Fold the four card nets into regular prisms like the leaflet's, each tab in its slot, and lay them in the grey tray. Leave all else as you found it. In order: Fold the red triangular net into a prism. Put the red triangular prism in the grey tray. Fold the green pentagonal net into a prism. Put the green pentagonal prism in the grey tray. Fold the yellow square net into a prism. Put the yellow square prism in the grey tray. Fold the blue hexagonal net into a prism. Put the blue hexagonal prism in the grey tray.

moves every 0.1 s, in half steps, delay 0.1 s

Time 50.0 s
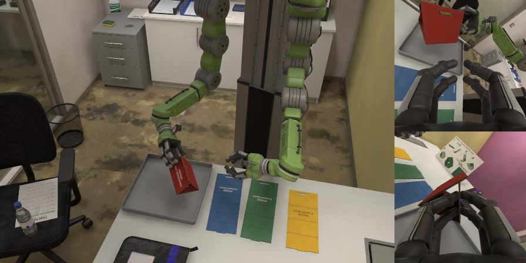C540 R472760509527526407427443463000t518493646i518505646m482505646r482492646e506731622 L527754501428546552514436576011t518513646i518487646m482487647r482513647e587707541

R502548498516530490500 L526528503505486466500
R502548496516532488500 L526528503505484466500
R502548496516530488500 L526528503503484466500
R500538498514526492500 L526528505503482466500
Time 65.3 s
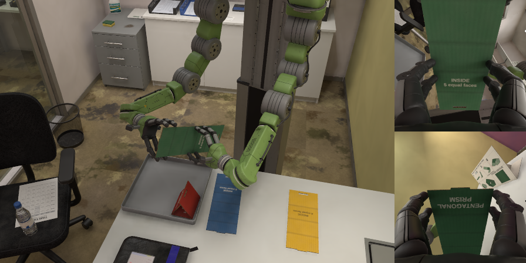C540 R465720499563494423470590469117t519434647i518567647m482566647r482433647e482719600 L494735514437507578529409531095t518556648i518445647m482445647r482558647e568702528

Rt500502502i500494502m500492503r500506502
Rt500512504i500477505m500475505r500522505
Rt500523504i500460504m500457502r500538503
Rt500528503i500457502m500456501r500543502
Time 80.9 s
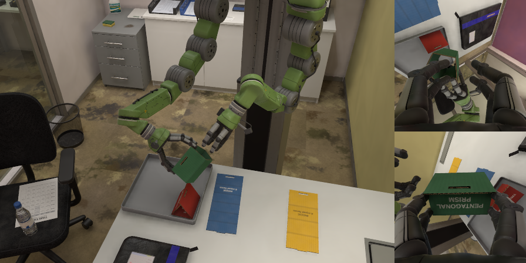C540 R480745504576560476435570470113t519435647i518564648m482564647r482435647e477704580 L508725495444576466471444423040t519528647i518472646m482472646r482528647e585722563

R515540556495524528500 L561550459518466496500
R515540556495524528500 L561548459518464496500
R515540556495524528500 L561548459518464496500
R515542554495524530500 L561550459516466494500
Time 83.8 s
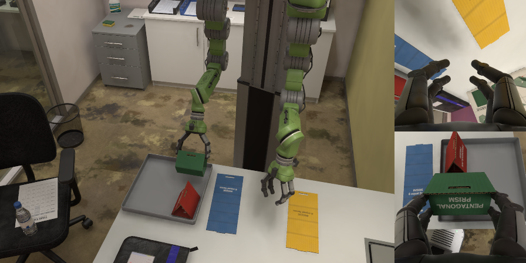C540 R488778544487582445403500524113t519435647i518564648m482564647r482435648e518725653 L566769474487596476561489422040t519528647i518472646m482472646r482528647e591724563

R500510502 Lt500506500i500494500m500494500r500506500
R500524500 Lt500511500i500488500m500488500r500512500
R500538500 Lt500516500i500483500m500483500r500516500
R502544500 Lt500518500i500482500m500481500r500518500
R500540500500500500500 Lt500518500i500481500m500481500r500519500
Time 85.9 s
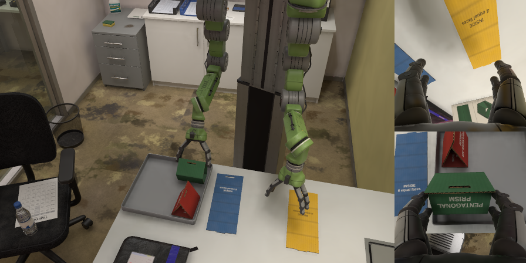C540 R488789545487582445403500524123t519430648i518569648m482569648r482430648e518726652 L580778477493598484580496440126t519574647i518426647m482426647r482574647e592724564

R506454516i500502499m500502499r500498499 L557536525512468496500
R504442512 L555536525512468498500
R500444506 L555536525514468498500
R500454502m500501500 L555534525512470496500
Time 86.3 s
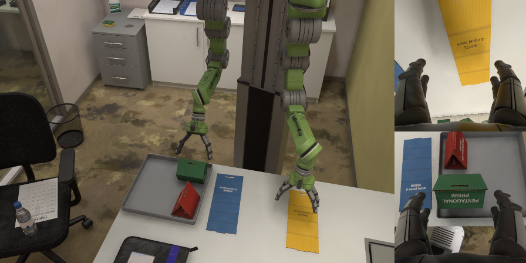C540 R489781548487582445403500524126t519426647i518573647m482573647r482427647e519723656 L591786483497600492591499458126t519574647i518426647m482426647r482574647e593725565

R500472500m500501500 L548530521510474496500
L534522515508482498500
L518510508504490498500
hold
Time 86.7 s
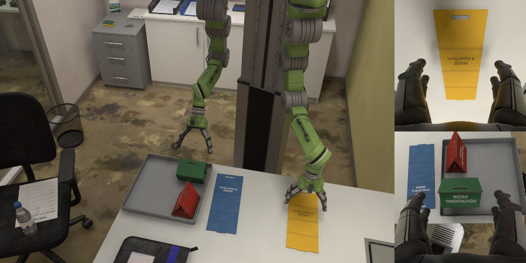C540 R489774548487582445403500524126t519426647i518573647m482574647r482427647e520723656 L601792487499600499597501476126t519574647i518426647m482426647r482574647e594725564

L500500502
L500500500500500500500
hold
L500498502
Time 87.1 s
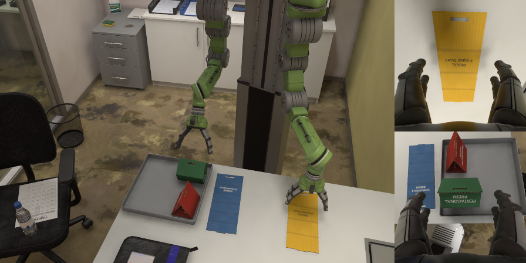C540 R489774548487582445403500524126t519426647i518573647m482574647r482427647e519723656 L602793487500600500597500477126t519574647i518426647m482426647r482574647e594725563

L500498502
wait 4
R498500502
hold
hold
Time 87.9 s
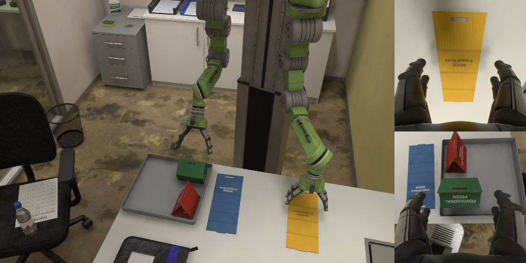C540 R489774548487582445403500524126t519426647i518573647m482574647r482427647e520723656 L602793487500600500597500477126t519574647i518426647m482426647r482574647e594725564

hold
Rt500506500i500495500m500494500r500505500 L498514496t500499501i500502501m500503501r500498501
Rt500511500i500490500m500489500r500511500 L498530492t500493502i500511503m500511503r500489503
Rt500511500i500489500m500489500r500511500 L496548488t500498501i500503501m500503501r500498501
Rt500509499i500490499m500490499r500511499 L496554486t500493502i500511503m500510503r500489503
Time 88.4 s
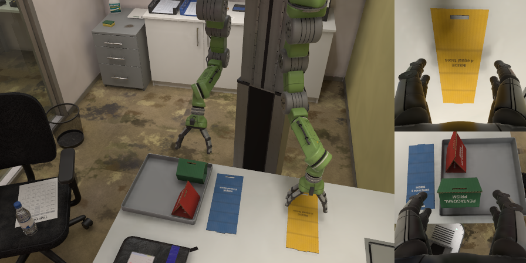C540 R489774548487582445403500524121t519431647i518568647m482568647r482432647e520723656 L602796486500600500597500477126t519572648i518428648m482429648r482571648e594725562

Rt500507499i500490499m500489499r500511499 L498548492t500502498i500496498m500496498r500504498
Rt500506500i500490500m500489500r500511500 L498536496t500499500i500503500m500503500r500497500
Rt500506500i500489500m500488500r500512500 L498526502t500493501i500511502m500511502r500490502
Rt500506500i500488500m500487500r500513500 L500516502t500502499i500496498m500496498r500504498
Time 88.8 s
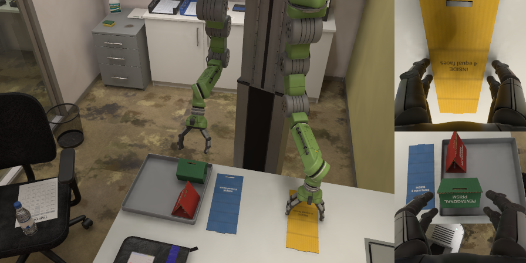C540 R489775548487582445403500524097t519442646i518555647m482555646r482446646e520723656 L601806484500600501597500477121t519569648i518433648m482433648r482567649e594726559

Rt500507500i500489500m500488500r500512500
Rt500508500i500489500m500488500r500512500 L502508504i500492497m500492497r500509496
Rt500509500i500488500m500488500r500512500 Lr500506497
Rt500509500i500488500m500488500r500512500 Li500498499m500498499r500504498
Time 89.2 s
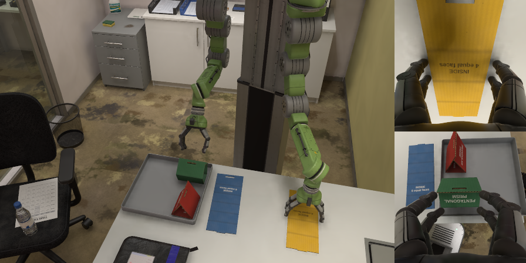C540 R488775548487582445403500524076t519450647i518542647m482541647r482460647e520723656 L601808484500600500597500477125t519570647i518430647m482430647r482570647e594727559

Rt500509500i500488500m500489500r500511500 Lr500503499
Rt500510500i500495500m500495500r500505500 Lr500501500
Rt500512500i500494500m500495500r500504500 Lr500498501
Rt500512500 Lm500501500
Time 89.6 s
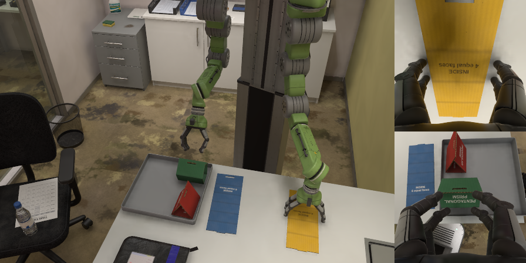C540 R489774548487582445403500524052t519462647i518530647m482529647r482472647e520723656 L601808484500600500597500477126t519571647i518428646m482428646r482574645e594727559

Rt500503500i500492499m500493499r500507499 Li500500501m500501501
Rt500509498i500481495m500482495r500518495 Li500501501
Rt500501500i500499500m500499500r500501500 Lt500496500i500506501m500506501r500494501
Rt500503500i500504501m500505501r500495501 L500498502t500490500i500512500m500512500r500489501
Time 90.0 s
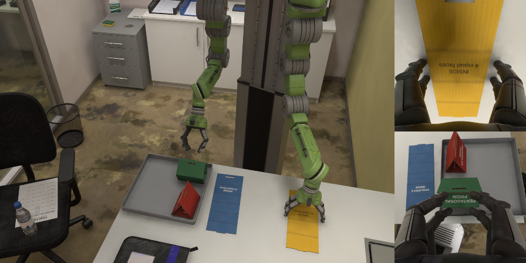C540 R489774548487582445403500524034t519471646i518522646m482521646r482479646e520723656 L601808484500600500597500477126t519571647i518428647m482428646r482572646e594727559

Ri500510502 Lt500488500i500512500m500512500r500487500
L500498502t500490500i500511500m500512500r500488500
L500498502t500500501i500504501m500505501r500496501
L500498502t500496502i500511502m500511502r500490502
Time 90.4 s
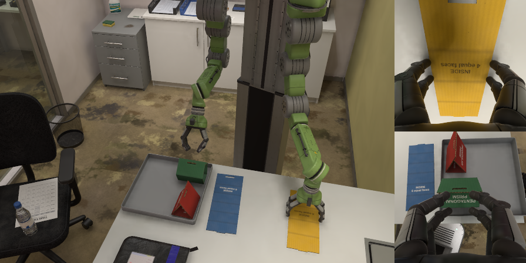C540 R489774548487582445403500524035t519474646i518525647m482525646r482475646e520723656 L601807484500600500597500477109t519563646i518437646m482437646r482562646e594727559

Lt500494502i500513502m500512502r500489502
L500500502t500492501i500514502m500513502r500487502
Lt500492501i500512501m500513501r500488501
Lt500493500i500514500m500514500r500486500
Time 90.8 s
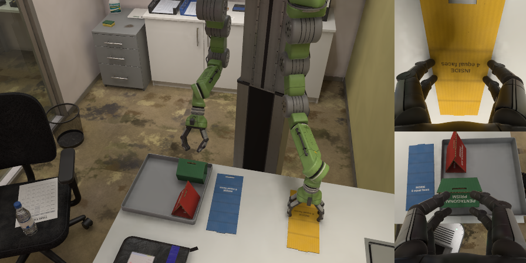C540 R488774548487582445403500524036t519474646i518526647m482526646r482474646e520723656 L601807484500600500597500477099t519559648i518444648m482444647r482557648e594727559

Lt500493500i500515500m500515500r500484500
Lt500492500i500516500m500517500r500482500
Lt500491501i500518501m500518501r500480501
Lt500490501i500519500m500520500r500478501
L500500502t500489501i500521500m500521500r500477501
R500494494500500498500 L500498502t500488501i500522500m500523500r500475501
R497482474500500492500 L500492502t500487501i500524500m500524500r500474501
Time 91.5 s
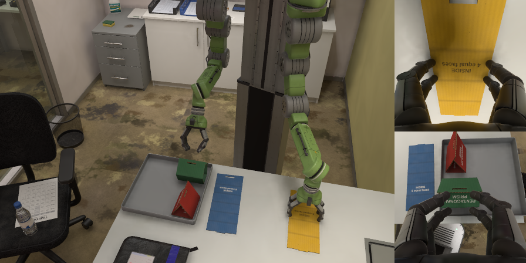C540 R488774548487582445403500524036t519474646i518526647m482526646r482474646e520723656 L601807484500600500597500477095t519556648i518445647m482445647r482558647e594727559

R491468452498500486500 L500482502t500485500i500526499m500526499r500472500
R486454430498500480500 L500468500t500484500i500527499m500527499r500470499
R482446416499500474500 L498456500t500483500i500528499m500529499r500468499
R480442410499498472500 L494448502500500502500t500482500i500530498m500531498r500467499
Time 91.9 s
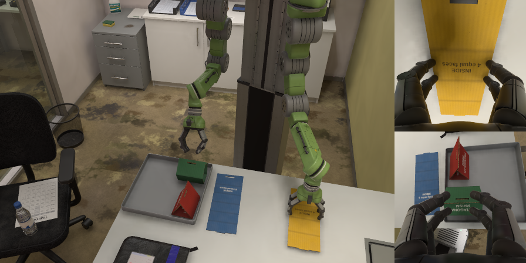C540 R487769539494583444403509524036t519474646i518526647m482526646r482474646e518725646 L601803484500600500597500477095t519557648i518445648m482445647r482558647e594726560

R482442410497498472500 L482446506500502504500t500481500i500532498m500532498r500465499
R482440412497500474500 L460448509498506510500t500480500i500533497m500534497r500464498
R482440412499500474500 L440452513498510516500t500479500i500535497m500535497r500462498
R482440412499500472500 L424460516498512520500t500477500i500536497m500537497r500461498
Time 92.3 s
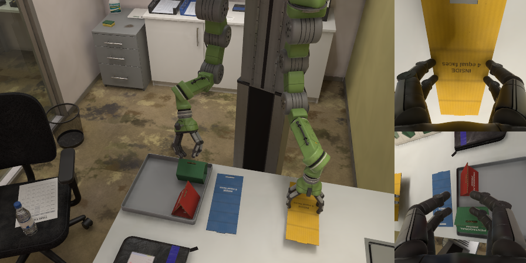C540 R484757520510582443407528523036t519474646i518526647m482526646r482474646e509726624 L597793485497600499597503476095t519556648i518445648m482445647r482558647e594725562

R482440412497500472500 L414466516498512522500i500538496m500538496r500459497
R482442412497500472500 L410470518498512522500t500475499i500539495m500540495r500458496
R484446418497498476500 L412468518497514524500
R487454434496500480500e459472431 L412468518497514524500
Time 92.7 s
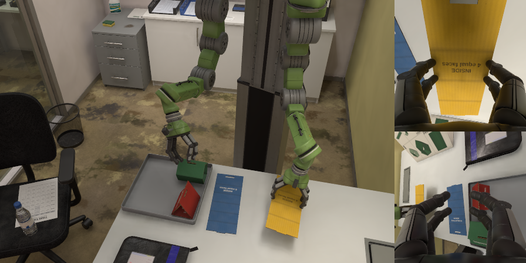C540 R481745501526577442414546522036t519474646i518526647m482526646r482474646e498720603 L580786488483599497593515467095t519556648i518446648m482446648r482558647e593723566

R493468454498500486500e473480453 L412468518497514524500
R496484480e486490478 L412468520495512524500
R500492496498500498500e496496496 L412466520495512524500
Re500502502 L410468520497514524500
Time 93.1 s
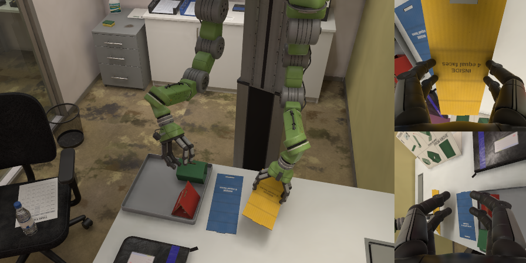C540 R479738490535574442419555521036t519474646i518526647m482526646r482474646e492715592 L561779491468595497587528458095t519556648i518445648m482445647r482558647e592723569

L410468518497514524500
L410468516495514524500
L410468516495514524500
R500500502 L410470516497514524500
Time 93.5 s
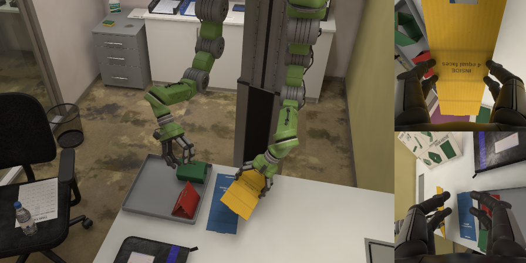C540 R480738490535573441419555521036t519474646i518526647m482526646r482474646e492715592 L543772494454589498577539450095t519556648i518445648m482445647r482558647e592722569

L410470518497512524500
L410468518495512524500
L416468516495512524500
L432474513498510520500
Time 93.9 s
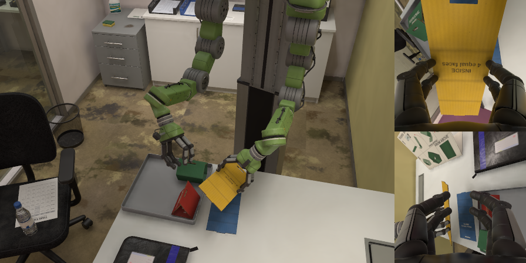C540 R479739490535573442419555521036t519474646i518526647m482526646r482474646e492715592 L524766497441581501566548442095t519556648i518445648m482445647r482558647e591723568

L452484509498508514500
L476492505
hold
hold
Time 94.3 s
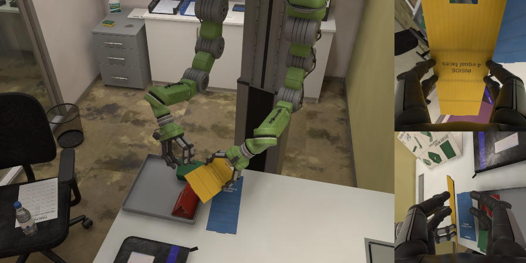C540 R479739490535573441419555521036t519474646i518526647m482526646r482474646e492715592 L513763499434575503557553437095t519556648i518445648m482445647r482558647e590723566

hold
L500498502
hold
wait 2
R504502496496498494500t500504500i500496500m500496500r500504500e498490500 Le500490498
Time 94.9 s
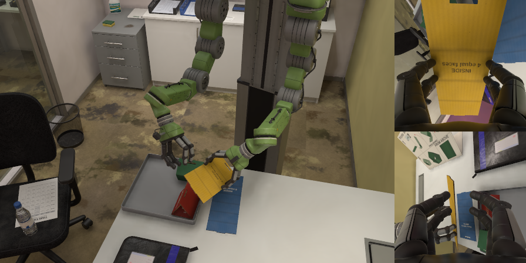C540 R479739490535573441419555521036t519474646i518526647m482526646r482474646e492715592 L513762499433575503557553438095t519556648i518445648m482445647r482558647e590723566

R508506490492494488500i500495500m500495500r500505500
R512512484488492482500t500504500
R516516480486490478500t500504500i500495500m500495500r500505500
R516516478485488476500t500504500i500495500m500495500r500505500
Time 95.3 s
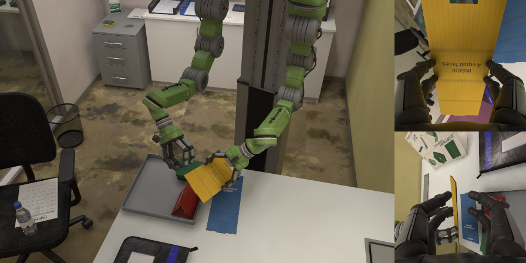C540 R481740488542568440423562516028t519478646i518522647m482522646r482478646e491714592 L513762499433575503557553438095t519556648i518445648m482445647r482558647e590721566

R519516476484488478500t500504500i500495500m500495500r500505500
R521518476490492484500t500504500i500495500m500495500r500505500
R523518476494496492500t500504500i500495500m500495500r500505500
R522516482t500504500i500495500m500495500r500505500
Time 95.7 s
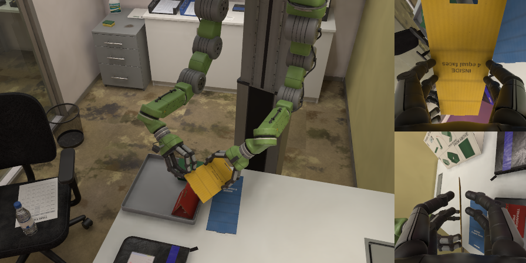C540 R485743483556555438433574504018t519483646i518517647m482517646r482483646e488713589 L513762499433575503557553438095t519556648i518445648m482445647r482558647e590722566

R516512488t500504500i500495500m500495500r500505500
R508506494t500504500i500495500m500495500r500505500
Rt500504500i500495500m500495500r500505500
Rt500504500i500495500m500495500r500505500
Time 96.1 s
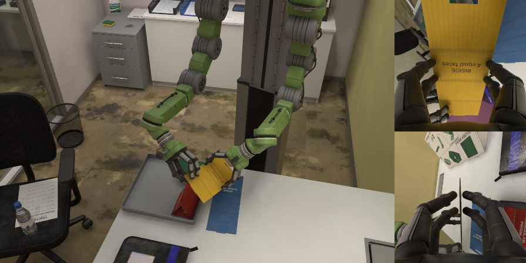C540 R488746480557554438434575503008t519488646i518511647m482511647r482489647e489713587 L513762499433575503557553438095t519556648i518445648m482445647r482558647e590722566

Rt500504500i500495500m500495500r500505500
Rt500504501i500495500m500495500r500501500
Rt499500500i500498499m500498499r500502499
Rt500509495i500485492m500485492r500515492
Rt500518490i500474484m500473484r500528484
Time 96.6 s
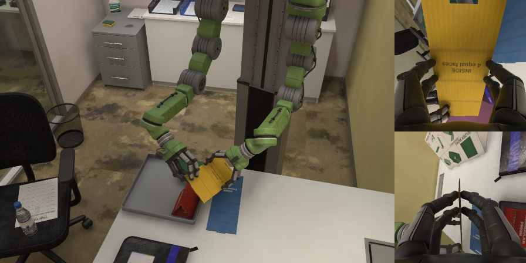C540 R488746479557554438434575503000t518491647i518507647m482508647r482491647e489713587 L513762499433575503557554438095t519556648i518445648m482445647r482558647e590722566

R502498502t500524485i500467477m500466477r500535476
Rt500522487i500468479m500467478r500534478
R502496504i500468479
hold
R502498502
hold
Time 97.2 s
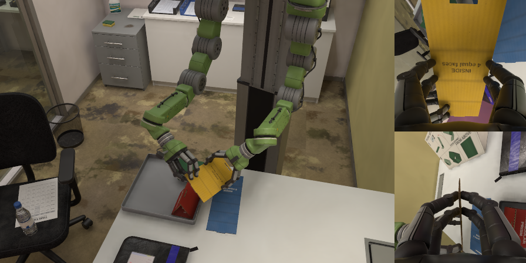C540 R489746479557554438433575503000t518493645i518506646m482506646r482494646e489713587 L513762499433574503557553437095t519556648i518445648m482445647r482558647e590722566

L502498502t500478500i500535497m500535497r500462498
L504496502t500490501i500518501m500518501r500479501
L504496500t500503500i500498501m500498501r500499501
L504494500t500508499i500491499m500491499r500506499
L504494502t500510498i500489498m500489498r500507499
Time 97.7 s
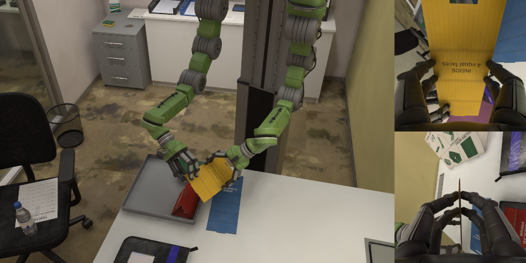C540 R489746479557554438434575503000t518493645i518506646m482506646r482494646e489713587 L513762499433575503557553437095t519556648i518445648m482445648r482558647e590721566

L506492502t500506499i500491498m500491498
L510490502i500496499m500496499
L516484500t500499500r500501500
L514484502
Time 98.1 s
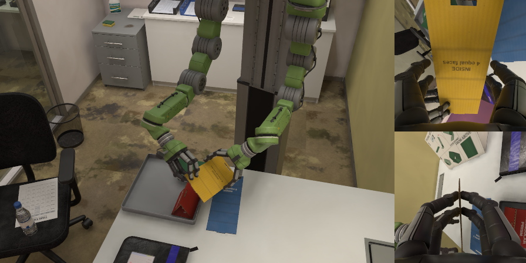C540 R489746479557554438433575503000t518493645i518506646m482506646r482494646e489713587 L514761499433575503557553438113t519565647i518436646m482436646r482564647e590721566

L508488502m500501500
L502496502
hold
hold
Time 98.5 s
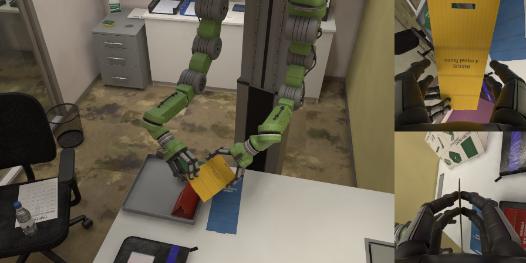C540 R489746479557554438433575503000t518493645i518506646m482506646r482494646e489713587 L516759499433575503557553438112t519564647i518436646m482436646r482565647e590721567

R498496510496500498500 L512500500502504504500t500495500i500506500m500506500r500494500
R494492520492498496500 L524500499504506510500t500489500i500512500m500512500r500489500
R489488532488496494500 L536500499504510516500t500489500i500513500m500513500r500488500
R487486536486494494500 L542502503504514518500t500492500i500513500m500513500r500488500
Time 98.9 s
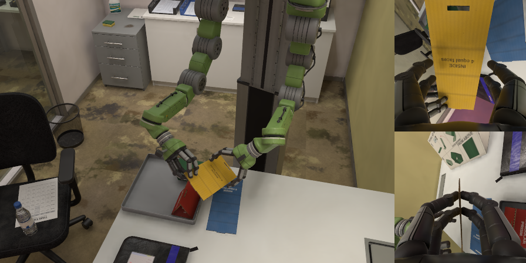C540 R488745482559550437435576500000t518493645i518506646m482506646r482494646e489714588 L519759499430571506553557437098t519557647i518443646m482444646r482557647e591721567

R485486540486492494500 L540506507504516520500t500495500i500513500m500513500r500488500
R485486538486492494500 L536508511506514520500t500496500i500513500m500513500r500488500
R485486538484492494500 L532512515506514520500t500495500i500512500m500513500r500488500
R485488538484494492500 L528514519506516520500t500493500i500512500m500512500r500488500
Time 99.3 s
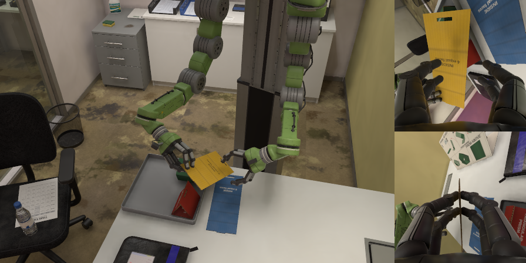C540 R485742489564541435438578489000t518493645i518506646m482506646r482494646e488716593 L527760500422560516537565434076t519549647i518458646m482459646r482544647e592721566

R485486540486494492500 L521514524506516520500t500491500i500511500m500510500r500488500
R485486540486492492500 L517516528506516520500t500491500i500505500m500505500r500495500
R485484538484492494500 L513516530506514520500t500489500i500505500m500504500r500495500
R485486538484494494500 L509518530506514520500t500488500r500496500
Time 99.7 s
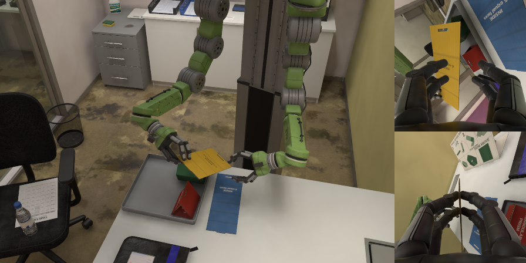C540 R481739497568531434443579478000t518493645i518506646m482506646r482494646e488718598 L531763505416548527520572434055t519539647i518468646m482469646r482533647e592722565

R485488538486494494500 L505516532506516520500t500495499i500510498m500510498r500490498
R485486538486492492500 L501514534506516520500t500499500i500501500m500501500r500498500
R485486538486492492500 L495512538506516520500t500498500i500502500m500502500r500498500
R487486538484492494500r500532479 L491512540506514520500t500489499i500510498m500510498r500490498
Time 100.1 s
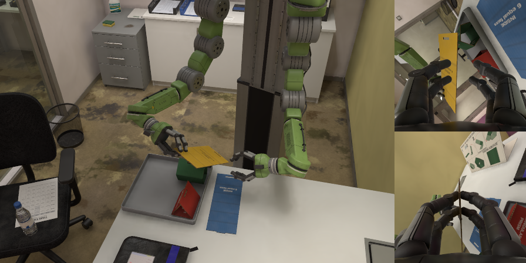C540 R478736504573521434448579468000t518493645i518506646m482506646r482494646e486719601 L531766512414534537502576435043t519532646i518474646m482474646r482527646e592723563

R487488538484492494500 L487508542506514520500t500499500i500498500m500497500r500502500
R487486536486494494500 L485506540504514518500t500500501i500496501m500496501
R491490524492496496500 L489502526502510512500t500504501
R498496510496498498500 L496500512i500496501
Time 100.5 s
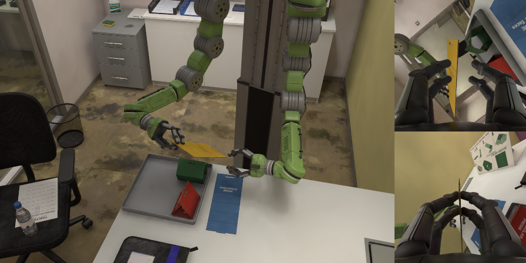C540 R475733511576511436453577458000t518493645i518506646m482506646r482494646e485719603 L528767520414521547485577438040t519529647i518473646m482473646r482527646e592724562

hold
hold
hold
hold
R494492518494496498500 L488498522502506508500t500497500i500503500m500503500r500498501
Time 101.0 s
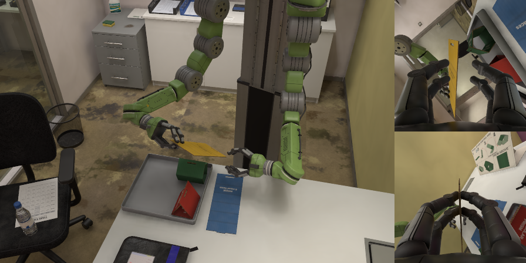C540 R475733512576510436453577457000t518493645i518506646m482506646r482494646e485719603 L528767521414520547484577439042t519529647i518471647m482471647r482529646e591724561

R487488532488494494500 L475498541504512516500t500494500i500505500m500505500r500496501
R485486538486494494500 L465496553506516520500i500505500m500505500
R487488534486494494500 L461494551506514520500t500494500i500505500m500505500r500494500
R494492522 L465496541506514520500t500494500i500505500m500505500r500494500
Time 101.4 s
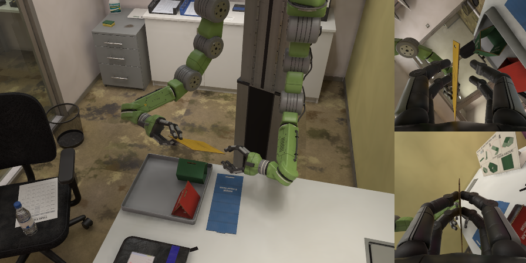C540 R473731516578504438457576451000t518493645i518506646m482506646r482494646e483719604 L524766527416512554473577442034t519524647i518475647m482475647r482526647e591725561

R498496510496498498500 L473500527504512518500t500494500i500505500m500505500r500494500
L478500520502508510500t500494500i500505500m500505500r500494500
L478502520502502504500t500494500i500505500m500505500r500494500
L482500518t500494500i500505500m500505500r500494500
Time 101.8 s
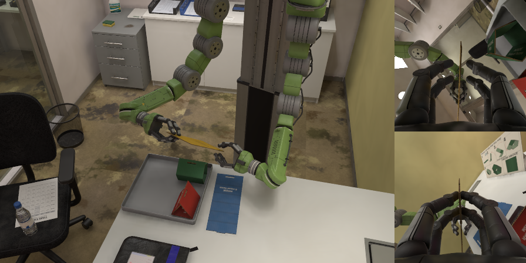C540 R472730519579500439459574447000t518493645i518506646m482506646r482494646e482719605 L517766534421500561460574447021t519518647i518480647m482480647r482520647e588725558

L488500516t500494500i500505500m500505500r500494500
L494498508t500494500i500505500m500505500r500494500
Lt500494500i500505500m500505500r500494500
L500498500t500494500i500505500m500505500r500494500
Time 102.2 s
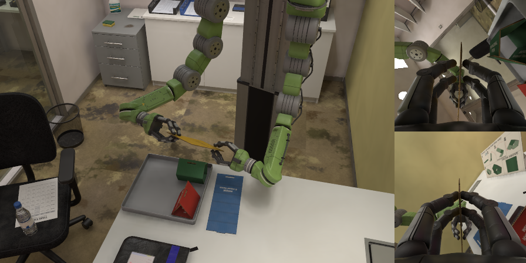C540 R472730519579500439459574447000t518493645i518506646m482506646r482494646e482719605 L514766537421500561459575447009t519510647i518486647m482486647r482513647e588726560

Li500505500m500506500r500494500
Lt500499500i500505500m500506500r500494500
R502496502 Lt500495497i500507497m500507497r500493497
R502488502494500506500 L502486502506500494500t500485492i500519490m500519490r500481489
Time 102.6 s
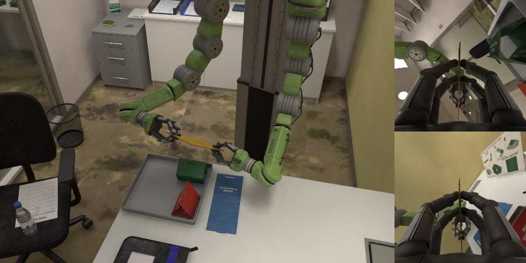C540 R472730519579500439459574447000t518493645i518506646m482506646r482494646e482719605 L514766537420500561460575447000t519506648i518490647m482490648r482507648e588726560

R502476502486500510500 L502474502514500488500t500476486i500530481m500530481r500470480
R502464502478500518500 L502460502522500482500t500475485i500532479m500533478r500468478
R504456502474500521500 L502452502526500481500
R504452502469500523500 L502446500530500479500m500532479
